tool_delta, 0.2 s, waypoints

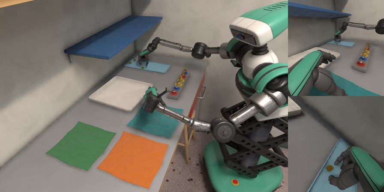R -36 720 1526, -1 100 -1, -94 0 35, 19, tips 15 23 124, 15 70 126, 7 43 74, -10 40 66, -21 39 60. L 56 645 929, 42 74 52, 42 35 -84, 96, tips 15 12 123, 21 -106 124, 4 -106 125, -12 -107 122, -28 -104 102. Base. Camera 760, -3 56 83, 100 5 0

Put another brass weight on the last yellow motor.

R498506505499500500501t500500500i500500500m500500500r500500500l500500500 L500500500 B500500500
